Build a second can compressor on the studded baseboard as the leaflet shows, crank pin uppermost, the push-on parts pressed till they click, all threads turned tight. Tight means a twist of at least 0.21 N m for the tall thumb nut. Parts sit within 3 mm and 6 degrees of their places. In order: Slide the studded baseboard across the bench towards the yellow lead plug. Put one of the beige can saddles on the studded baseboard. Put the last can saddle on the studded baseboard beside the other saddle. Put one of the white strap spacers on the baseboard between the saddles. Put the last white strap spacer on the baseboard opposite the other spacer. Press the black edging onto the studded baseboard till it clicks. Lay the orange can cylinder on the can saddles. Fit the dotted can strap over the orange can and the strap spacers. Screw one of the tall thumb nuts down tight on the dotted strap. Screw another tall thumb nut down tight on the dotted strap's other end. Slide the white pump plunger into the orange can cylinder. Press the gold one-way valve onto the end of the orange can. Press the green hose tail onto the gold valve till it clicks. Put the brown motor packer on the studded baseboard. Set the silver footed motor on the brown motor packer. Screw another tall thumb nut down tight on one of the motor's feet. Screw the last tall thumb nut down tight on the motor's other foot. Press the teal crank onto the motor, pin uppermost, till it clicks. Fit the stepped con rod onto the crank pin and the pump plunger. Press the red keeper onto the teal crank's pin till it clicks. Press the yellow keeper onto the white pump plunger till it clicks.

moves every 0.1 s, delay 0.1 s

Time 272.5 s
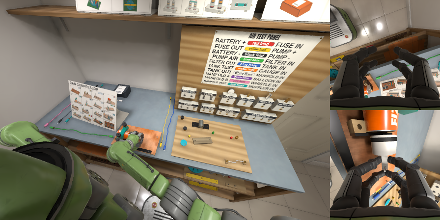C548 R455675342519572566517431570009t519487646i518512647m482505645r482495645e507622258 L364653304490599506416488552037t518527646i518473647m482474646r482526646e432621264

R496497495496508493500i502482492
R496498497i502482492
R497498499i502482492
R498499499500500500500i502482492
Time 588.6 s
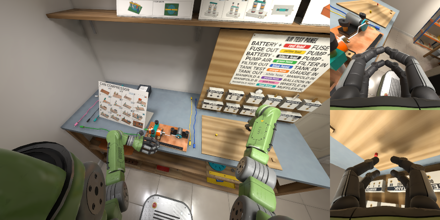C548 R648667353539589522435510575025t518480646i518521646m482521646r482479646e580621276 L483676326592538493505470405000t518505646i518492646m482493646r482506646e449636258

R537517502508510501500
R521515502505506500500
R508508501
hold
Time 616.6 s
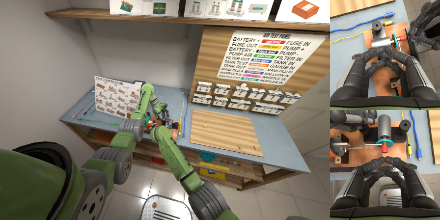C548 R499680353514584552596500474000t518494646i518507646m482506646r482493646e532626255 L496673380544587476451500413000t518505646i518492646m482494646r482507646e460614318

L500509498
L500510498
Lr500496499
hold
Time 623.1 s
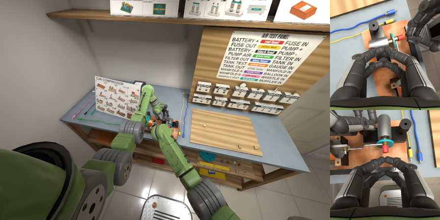C548 R500680357514584552597500474000t518493646i518506646m482507646r482494646e531627259 L496675382544588480451504413000t518505646i518492646m482491642r482503642e459616319

R504500508
R502501507500498500500
R501501507
R501500510500500500500t500512494i500484492m500483491r500517491
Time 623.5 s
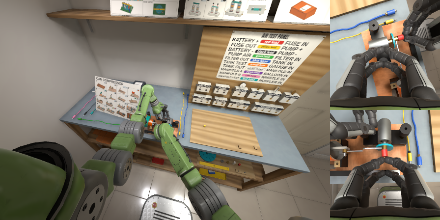C548 R501680359512584553598500478000t518493646i518506645m482507646r482494646e532627260 L496675382544588480451504413000t518505646i518492646m482491642r482503641e459616319

R501500512t500522487i500471482m500469480r500530480 Lm500501503r500506504
R502499514t500526484i500465476m500464474r500536474 Lm500501502
R502499517m500464474 L499523493
R502499519t501526484m500464475r500536475 L499524494r500507504
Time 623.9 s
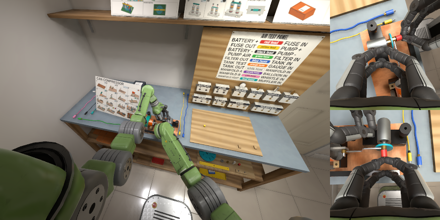C548 R502681361512584552597500477000t518495645i518505644m482505645r482495645e532627262 L496675382544588480451505413000t518505646i518492646m482490643r482502641e459617320

Ri500466478 L499525494r500507504
Lt500496499
R499497506
R498497501m500463474r500537474
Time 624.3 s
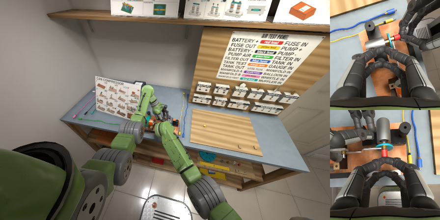C548 R502681362512584553597500477000t518496645i518505644m482505645r482495645e531626263 L496675383544588481452505413000t518505646i518492646m482489642r482501640e459617320

R497498496t500526484i500464476
R497501492
R498503493t500524486i500467479m500466477r500534477
Rt500526484i500465476m500463474r500537474
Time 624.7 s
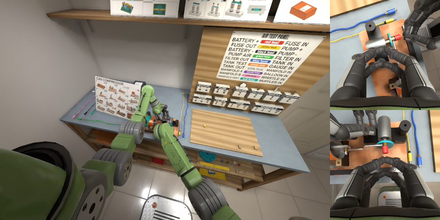C548 R501680359512584553597501478000t518496646i518505645m482505646r482496645e532627259 L496675382544588481452505413000t518504646i518492646m482490642r482503640e459617319

L498523489
R500501502
hold
hold
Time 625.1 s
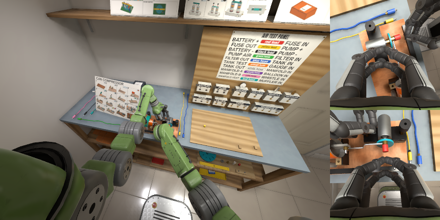C548 R501680358512584553597501478000t518496646i518505645m482505646r482496646e532627258 L496675382544588480452505413000t518504646i518492646m482490642r482502640e459617318

Rt500523485i500468479m500466477r500534477 Lt500497499
Rt500517490i500476486m500474484r500525484
R499501500t500510494i500486493m500484491r500516491 L499523489
Rt500503498i500496498m500494497r500506497
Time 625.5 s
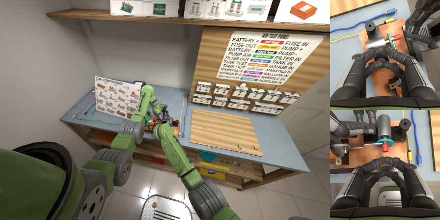C548 R501680358512584553597501478000t518495646i518505645m482505646r482495646e532627258 L496675382544588480452505413000t518504646i518492646m482490642r482502640e459617318

Rt500501499i500499500m500497499r500503499
Rm500497498r500503498
Rt500501498i500499499r500503498 Li500503499
R501501502500500502500 L499516490
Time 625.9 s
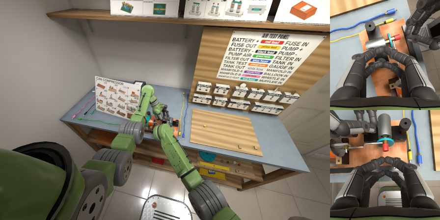C548 R501680358512584553597501478000t518493646i518506646m482507646r482494646e532627258 L496675382544588480452505413000t518504646i518492646m482490642r482502640e459617318

R502501503501499505500t500502499 L498504490t500498499
R502500502502499507500 L499491491t500498498
R502499501502499508500i500498500 L501480493496499500500m500506500r500504503
R502498498503499508500t500499501i500502502m500502501r500498501 L504474497495491501500m500509499r500498501
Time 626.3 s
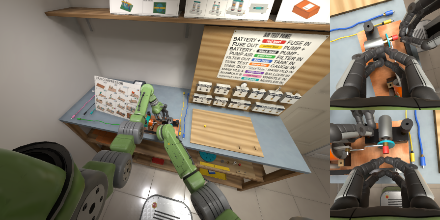C548 R501680357505584555597508479000t518493646i518506645m482506646r482494646e534628254 L496672378543587477452501413000t518505646i518491646m482488645r482507644e459616315

R503499498503499508500t500500501 L507477502492479504500t500499499m500506500
R503500499502499508500t500497500i500504501m500504500r500496500 L510485507489470506500t500503501i500499501m500494502r500506502
R502501501502498508500t500508495i500487493m500488493r500512493 L511492512489467507500t500502501i500501501m500499502r500501502
R502501502502499507500t500518489i500473483m500473483r500527483 L511497513489467506500i500502501m500500501r500500501
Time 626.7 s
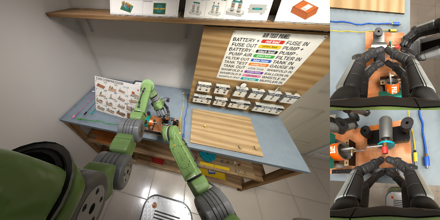C548 R502680358495582557596520481001t518492646i518509647m482509646r482491646e537630253 L499664382545587481483488402000t518507646i518491647m482491646r482509646e460611317

Rt500524485i500466476m500466476r500534476 L510499512490467505500t500499500i500503500
Rt500517490i500475484m500475484r500525484 L510501510490466504500t500500499i500501499m500500499r500500499e504500499
Rt500510494i500485491m500484491r500515491e500497501 L510502509490466504500t500490494i500515491m500515492r500485492e504503499
Rt500502498i500495497m500494497r500506497 L510503508490466503500t500480489i500529482m500528483r500472483
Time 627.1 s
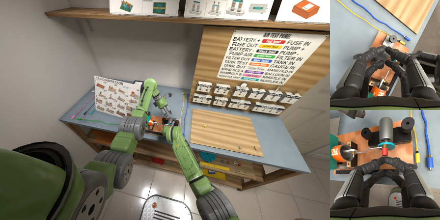C548 R502680358490581558595525481000t518495644i518505644m482505644r482495644e538630250 L503664387546588489531473409000t518507646i518493647m482492646r482508646e462608317

Rt500497501i500502501m500502501r500498501 L509504509491466503500t500479487i500531479m500530481r500470481
Rt500497501i500503501m500502501 L509508509491466503500t500486493i500521488m500520489r500480489
Rr500499500 L509510509491465502500t500494496i500511494m500510495r500490495
Rt500504498i500494497m500494497r500506497 L508513506491466501500t500501500i500501500m500499500r500501500
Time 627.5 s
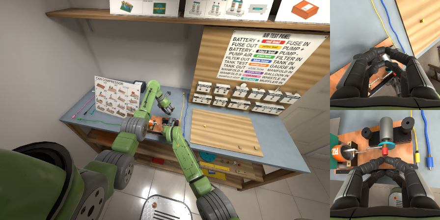C548 R502680358490581558595525482000t518491645i518507645m482507645r482493645e538630251 L507667392545589499571463440000t518505645i518495645m482495645r482505645e464609317

Rt500515492i500479488m500480488r500520488 L506517503492467500500t500501500i500501500m500499500r500501500
Rt500524486i500468478m500469477r500531478 L504518501494475500500i500501500
Rt500520488i500473482m500473481r500527481 L501517499497487500500i500501499
Rt500512493i500482489m500483489r500517489 L500514498
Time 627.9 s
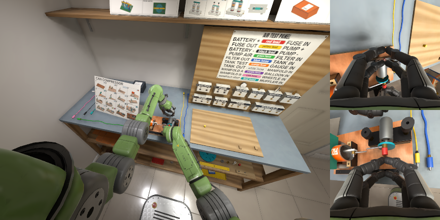C548 R502680358490581558595525482000t518495644i518504643m482505643r482495643e538630251 L509674394543590507589459478000t518507645i518494646m482493645r482507645e465611314

Rt501505497i500491496m500492496r500508496 L500513497i500502499
Rt501498500i500501501m500502501r500498501 L500509496t500495497i500508496m500507496r500492496
Rt500496501i500504502m500505502r500495502 Lt500485491i500522487m500519489r500478487
Lt501482490i500525484m500522487r500474484
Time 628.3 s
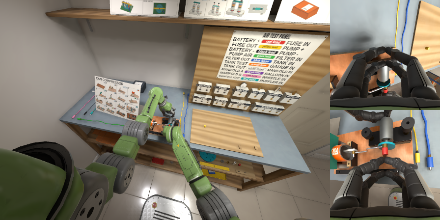C548 R502680359491581558595525482000t519492644i518506644m482507644r482493643e539630251 L509678394543590508589459480000t518506645i518494645m482496643r482508645e465613314

Rt500503499i500496498m500495498r500505498 Lt500490495i500515492m500512495r500483492
Rt500515492i500480488m500479488r500521488 Lt500498499i500505498m500501501r500494498
Rt500524486i500468478m500467478r500533478 Lt500502501i500499501m500495503r500500501
Rt500519488i500474482m500473482r500527482 Lt500502500r500500499
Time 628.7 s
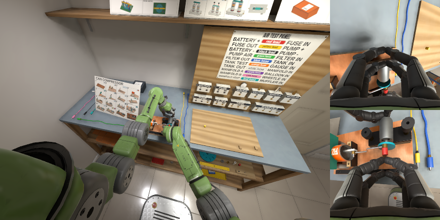C548 R502680358490581558595525482000t518494643i518504643m482505643r482495642e538630251 L509678394543590508589459480000t518506645i518495645m482497642r482508645e465613314

R501498498t500512494i500483490m500482490r500518490 Lm500495502r500499499
R502498497t500504497i500492496m500491496r500509496 Lt500496497i500506496m500501499r500492496
Rt500497501i500502501m500501501r500499501 Lt500485492i500520487m500514491r500478487
Rt500496501i500505502m500504502r500496502 Lt500477486i500531477m500525482r500467477
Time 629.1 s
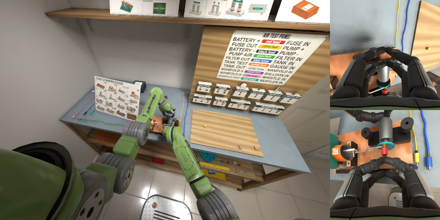C548 R502680358491581558595525482000t518493643i518505643m482506643r482495643e539630250 L509678394543590508589459480000t518507644i518495644m482497642r482509645e465613314

Rt500497501 Lt500484490i500523485m500519488r500475484
Rt500504499i500496498m500496498r500504498 Lt500491495i500514492m500509495r500485492
Rt500515493i500479488m500480488r500520488 Lt500498499i500504498m500500501r500495498
Rt500524487i500467478m500468478r500532478 Lt500504501i500496502m500492504r500503501
